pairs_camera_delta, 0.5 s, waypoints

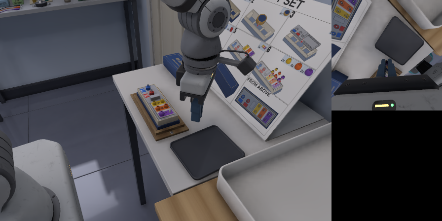R 71 8 548, 3 77 64, -36 60 -71, 6. Camera 417, -2 -77 -64

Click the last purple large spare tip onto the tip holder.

position x=-56 y=-22 z=+26 rotation rx=+0.0 ry=-0.2 rz=+0.2 grip=-2
